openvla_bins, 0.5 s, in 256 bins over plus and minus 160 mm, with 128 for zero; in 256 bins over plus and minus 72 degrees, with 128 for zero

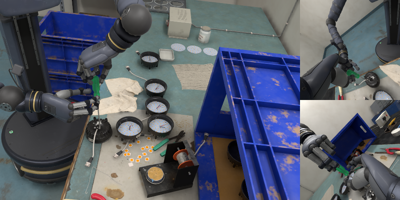R -174 -11 810, 78 -28 56, 61 57 -56, 34, tips 15 23 124, 24 70 126, 7 72 125, -10 40 66, -22 39 60. L -154 -59 782, -9 74 67, 99 3 10, 10, tips 14 -35 124, 24 -57 125, 7 -62 125, -10 -43 56, -22 -42 50. Camera 743, 9 -74 -67

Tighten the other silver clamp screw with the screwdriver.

136 121 130 133 134 126 74 129 131 128 128 127 128 128 125 128 128 128 129 129 128 128 128 128 128 128 128 128 0 128 128 128 128 128 128 128 128 128 128 128 128 128 128 128
